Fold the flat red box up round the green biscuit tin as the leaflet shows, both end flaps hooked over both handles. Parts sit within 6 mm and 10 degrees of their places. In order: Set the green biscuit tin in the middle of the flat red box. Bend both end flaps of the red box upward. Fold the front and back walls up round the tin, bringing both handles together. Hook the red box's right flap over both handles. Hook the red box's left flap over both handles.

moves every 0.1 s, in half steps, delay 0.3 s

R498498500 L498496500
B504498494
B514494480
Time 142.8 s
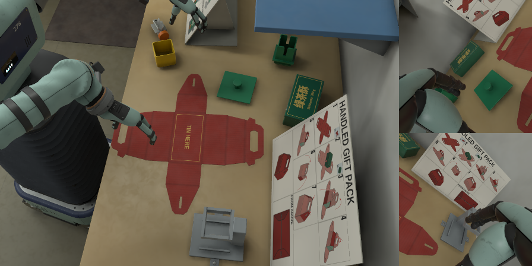C559 R458700371500600500594500466081t513490603i518589604m503590605e379654329 L487714472500600500406500534080t513510603i518411604m503410605e441707541

B527489463
R506504487 B536484449
B541481442
B541481443
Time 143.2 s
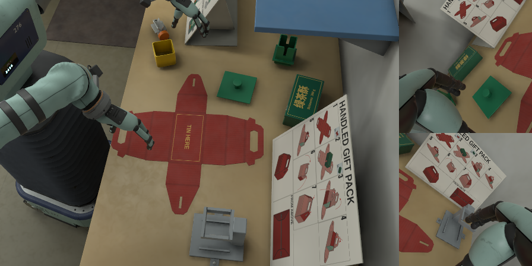C559 R457699361500600499592500460081t513490603i518589604m503590605e377655323 L492714460500600499408501540080t513510603i518411604m503410605e452707529

B535484451
B524489466
B511495484
hold
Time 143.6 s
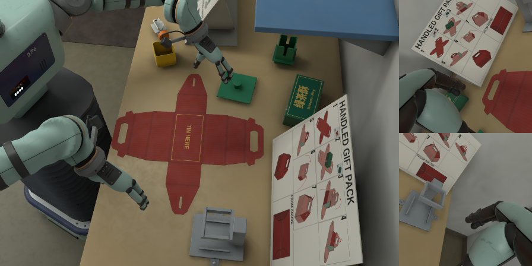C559 R455702326499600501584501446081t513490603i518589604m503590605e368654305 L506715418499600501416499554080t513510603i518411604m503410605e476707497

hold
L501500502
hold
hold
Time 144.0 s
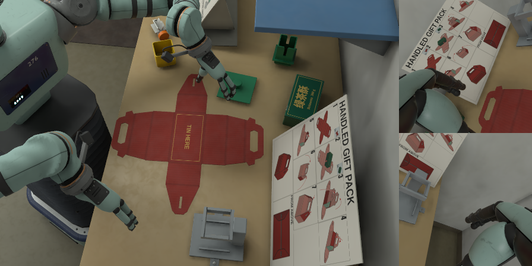C559 R452700324500600500582500443081t513490603i518589604m503590605e366654302 L506714414500600500418500557080t513510603i518411604m503410605e480706492

hold
hold
hold
hold
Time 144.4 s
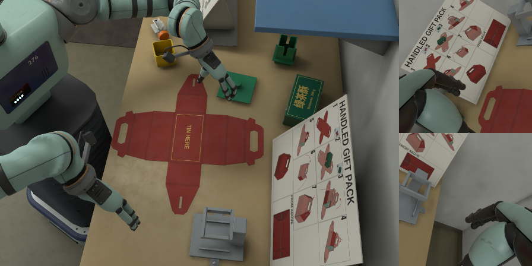C559 R453701322500600500582501443081t513490603i518589604m503590605e366654302 L507715413499600500418499557080t513510603i518411604m503410605e480707491

E501501
E516511
E543529
E570548
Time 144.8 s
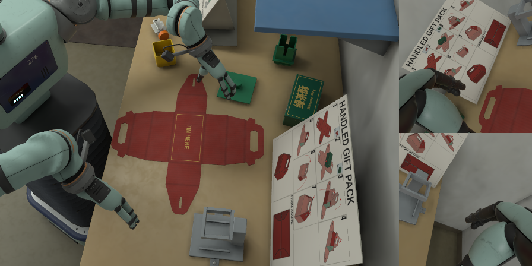C559 R453700323500600500582500443081t513490603i518589604m503590605e366654303 L506714414500600500418500557080t513510603i518411604m503410605e480707491

E582555
E570547
hold
hold
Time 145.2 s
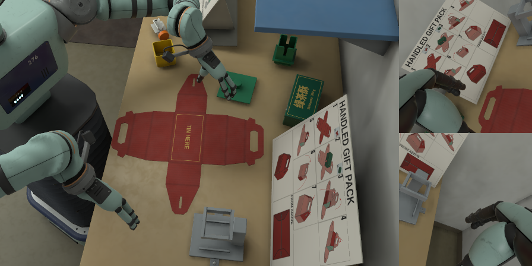C559 R453700323500600500582500443081t513490603i518589604m503590605e366654303 L506714413500600500418500557080t513510603i518411604m503410605e480707491

hold
hold
hold
hold
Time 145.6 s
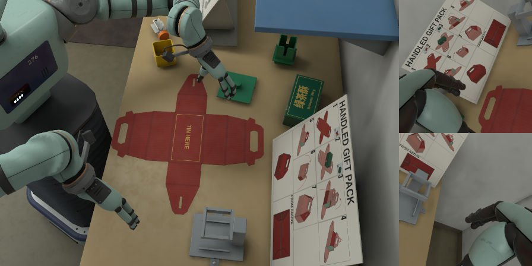C559 R453700323500600500582500443081t513490603i518589604m503590605e366654303 L506714413500600500418500557080t513510603i518411604m503410605e480707491

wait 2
Ri499500500m500489500
Ri497500500m500467492
Ri496500500m501452473
Ri496500500m502459461
Rm502479465
hold
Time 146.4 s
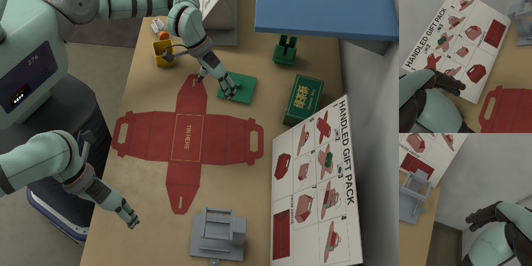C559 R453700323500600500582500443076t513490603i516589604m503568602e366654303 L506714413500600500418500557080t513510603i518411604m503410605e480707491

hold
hold
Li500499500
Lt500505498i500494497m500497498
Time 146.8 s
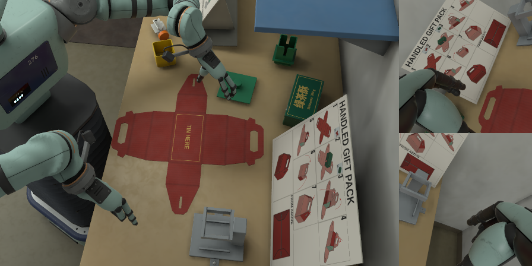C559 R453700323500600500582500443060t513490603i513588604m505537563e366654303 L506714414500600500418500557080t513510603i518411604m503410605e480707491

Lt500512494i500488494m500490495
Lt498516490i500483489m500484490
Lt499516489i500482487m500483488
Lt500511490
Lt501506494m500493494
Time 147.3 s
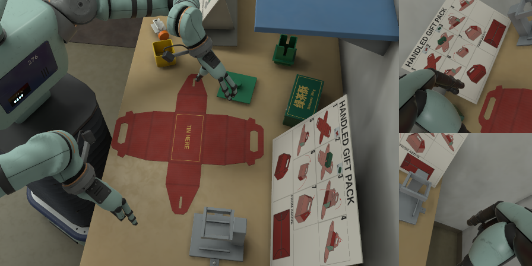C559 R453700323500600500582500443060t513490603i513588604m505537563e366654303 L506714414500600500418500557080t513520599i518403601m503402601e480707491

hold
hold
Le502488504
Le501456524
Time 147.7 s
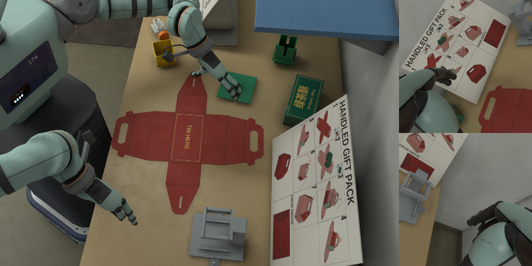C559 R453700323500600500582500443060t513490603i513588604m505537563e366654303 L506714413500600500418500557080t513531589i518390590m503390591e480707491

Le499428532
Le497420530
Le495424524
Le493430518
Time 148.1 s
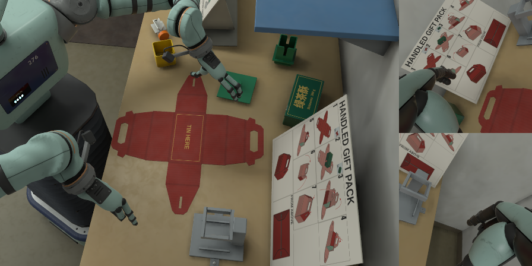C559 R453700323500600500582500443060t513490603i513588604m505537563e366654303 L507714413500600500417500556080t513531589i518390590m503389591e480697496

Le490430512
Le490436508
Le494454502
hold
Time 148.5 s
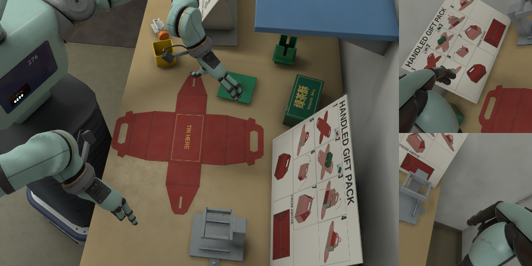C559 R453700323500600500582500443060t513490603i513588604m505537563e366654303 L506715413500600500417500557080t513531589i518390590m503389591e478681500

hold
hold
hold
L516520506498494496500t500499501i500502502m500501501
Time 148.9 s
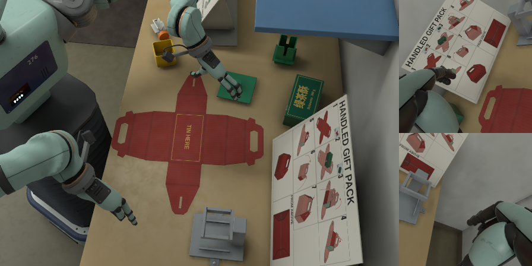C559 R453700323500600500582500443060t513490603i513588604m505537563e366654303 L506714413500600500417500556080t513531589i518390590m503389591e477675501

L538546511496488492500t500496504i500506504m500505504
L556562514496484490500
L569568516494480488500t500496504i500504503m500505504
L577566522494480486500t500499500i500501501m500500499
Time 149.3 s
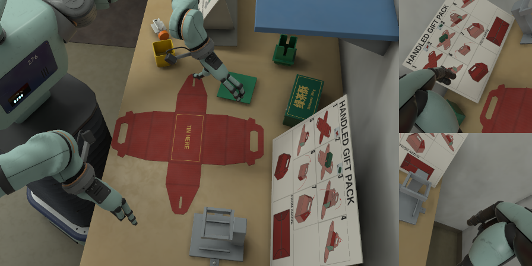C559 R453700323500600500582500443060t513490603i513588604m505537563e366654303 L511720414502600499415503553080t513530590i518392592m503391592e477677502

L581558526496484486500t500493504i500506503m500502501
L583550527496484488500t500499501i500500501m500501501
L587544531496484488500t500497502i500504502m500503502
L591536533t500503499i500497499m500500501
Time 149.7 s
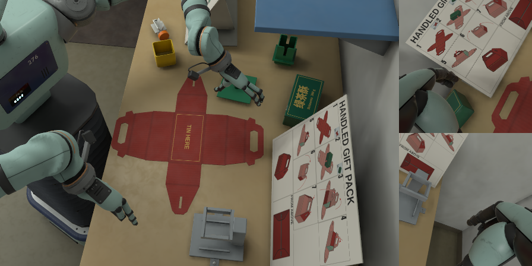C559 R453700323500600500582500443060t513490603i513588604m505537563e366654303 L528734419511599496409512540080t513526593i518397595m503394594e478685501

L593528535t500502499
L595524539e513518470
L597518539i500499499
L595514537
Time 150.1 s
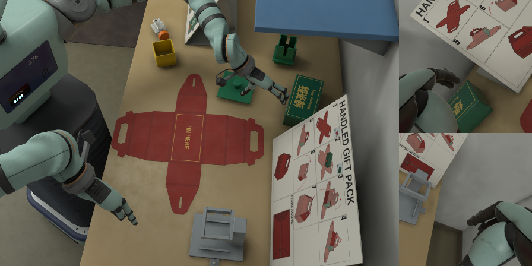C559 R453700323500600500582500443060t513490603i513588604m505537563e366654303 L549743425515599495407516534080t513525595i518397595m503395596e480692498

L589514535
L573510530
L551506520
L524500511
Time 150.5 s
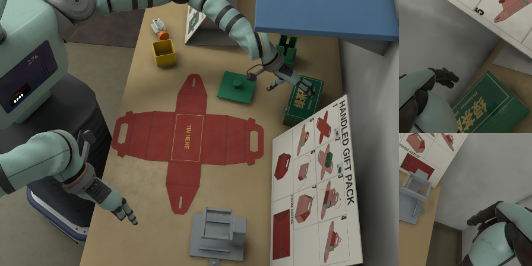C559 R453700323500600500582500443060t513490603i513588604m505537563e366654303 L570748434515599494407516534080t513526594i518396595m503395596e483696488

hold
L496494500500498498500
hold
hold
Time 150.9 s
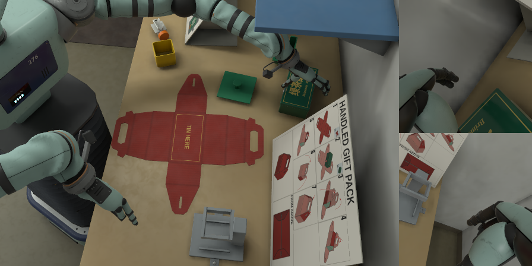C559 R453700323500600500582500443060t513490603i513588604m505537563e366654303 L578749436516599494407517534080t513526594i518396595m503395596e484698482

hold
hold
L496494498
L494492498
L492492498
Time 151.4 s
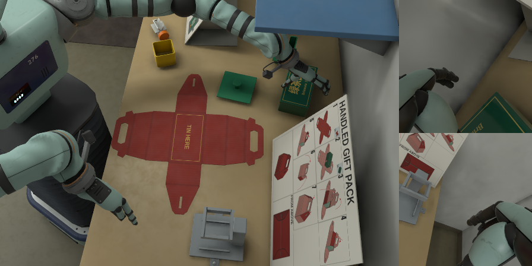C559 R453700323500600500582500443060t513490603i513588604m505537563e366654303 L578749436516599494407517533080t513526594i518396595m503395596e484698482

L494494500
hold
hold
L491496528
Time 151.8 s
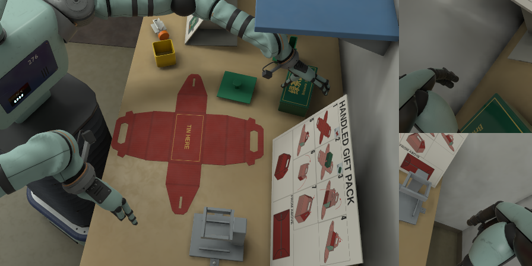C559 R453700323500600500582500443060t513490603i513588604m505537563e366654303 L577749436516599495407517533080t513526594i518396595m503395596e484698482

L486498556500496500500
L486498562
L488496552498498500500
L491496530500498500500
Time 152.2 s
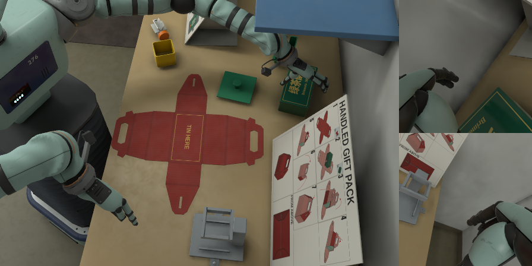C559 R453700323500600500582500443060t513490603i513588604m505537563e366654303 L576749442516599495407517532080t513526594i518396594m503395596e483697488

hold
hold
hold
L496516502
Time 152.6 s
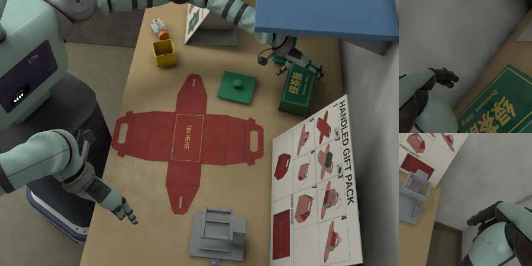C559 R453700323500600500582500443060t513490603i513588604m505537563e366654303 L575749450516599495406517531080t513526594i518396594m503395596e481696493

L496536502
L496542500
L496540500
L496534498
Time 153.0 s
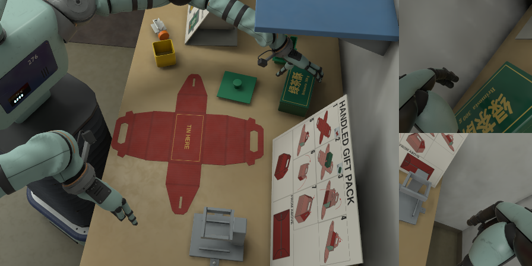C559 R453700323500600500582500443060t513490603i513588604m505537563e366654303 L575753450516599495406517531080t513526594i518396594m503395596e481699492

L496528500
L496516500
hold
hold
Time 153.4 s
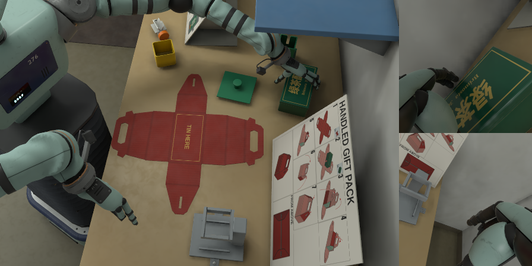C559 R453700323500600500582500443060t513490603i513588604m505537563e366654303 L575762450516599495406517531080t513526594i518396594m503395596e481703490

hold
Lt500495503i500505504m500506504
hold
Li500501500
Li500500499m500505503
Lt500499501m500505503
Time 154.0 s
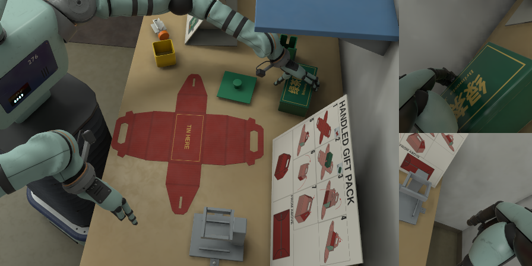C559 R453700323500600500582500443060t513490603i513588604m505537563e366654303 L575763450516599495406517531080t513524595i518396595m503398598e481704489

Lt500499501m500501500
Lt500498501m500500499
Lt500497502i500499500m500499499
Lt500497502
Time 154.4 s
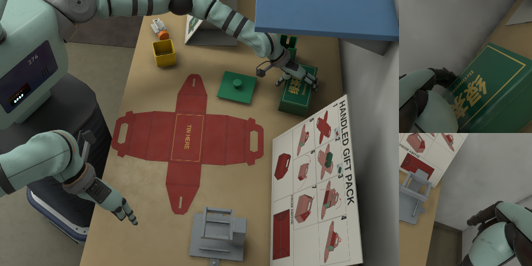C559 R453700323500600500582500443060t513490603i513588604m505537563e366654303 L575763450516599495406517531080t513520598i518396595m503402601e481704489

Lt500497501
Lt500498501
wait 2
Lt500501499i500504502m500501500
Lt500492502i500509504m500505501
Lt500481504i500515506m500509502
Lt501474505i500518507m500511502
Li500517506m500510502
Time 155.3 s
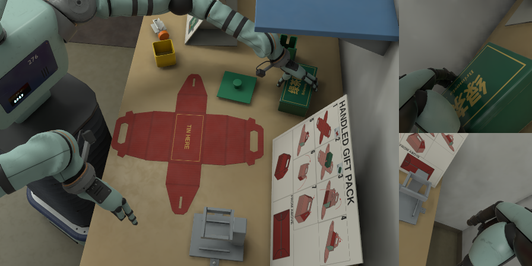C559 R453700323500600500582500443060t513490603i513588604m505537563e366654303 L575763450516599495406517531080t513516600i518397595m503401600e481704489

Li500517506m500511502
Li499517506
hold
L496498498500500500500
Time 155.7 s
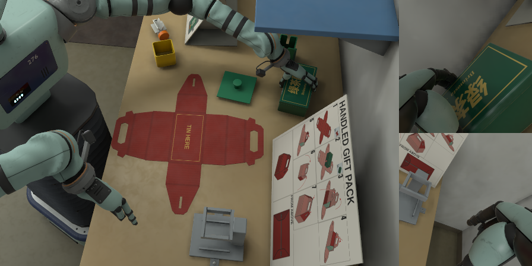C559 R453700323500600500582500443060t513490603i513588604m505537563e366654303 L575763450516599495406517530080t513505603i518401597m504404601e481704489

hold
L496492500
L496482500t499483503i500515505
L496462500
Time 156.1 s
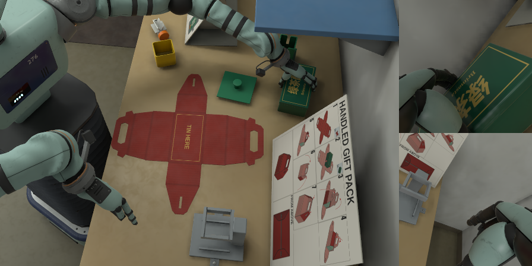C559 R453700323500600500582500443060t513490603i513588604m505537563e366654303 L575763450516598494406517531080t514506603i517403598m503406601e481704490

L496440500t497482502m501508501e504468508
L480430493
L455430481500498500500
L431446468500494500500
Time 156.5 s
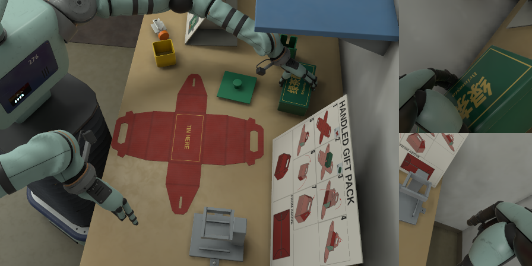C559 R454700323500600500582500443060t513490603i513588604m505537563e366654303 L575758450516599494406517531080t513508603i518404599m503407602e481700492

L411472459500492500500
L401490455500494500500
L397494453500494502500t501482502i499513504
L396494451500492502500
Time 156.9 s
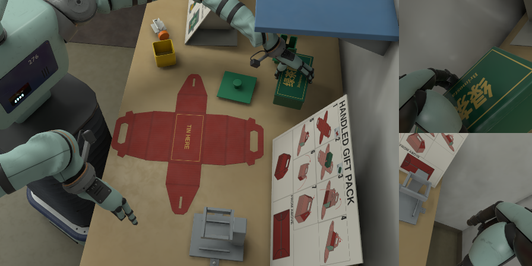C559 R453700323500600500582500443060t513490603i513588604m505537563e366654302 L564747445517598495406518528080t512507603i518404599m504407602e478691501

L396494451500492500500
L396494451500494500500
L398494451500494502500
L399494453500492502500e513512476
